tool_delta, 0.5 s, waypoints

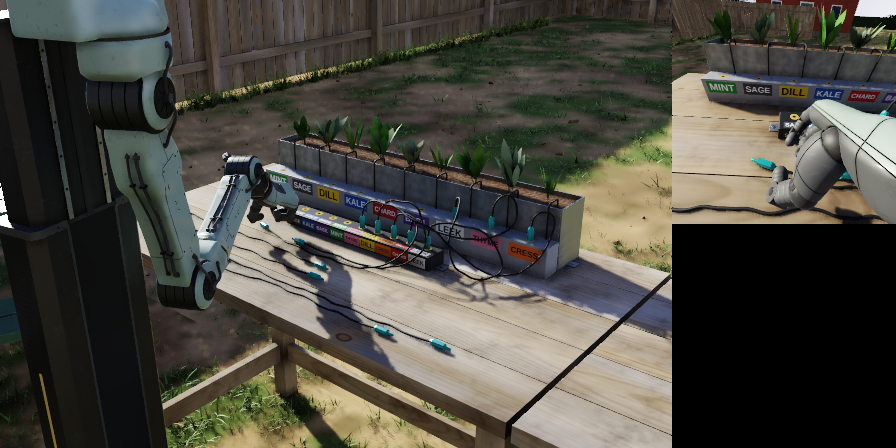R -190 721 1792, -27 86 44, 85 0 53, 22, tips 22 28 129, 22 85 130, 8 52 89, -13 48 80. Base. Camera 760, -1 38 92, 100 3 0

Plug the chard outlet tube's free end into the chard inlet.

R501499553500500501491t500505500i501489500m500500500r500500501 B500500500
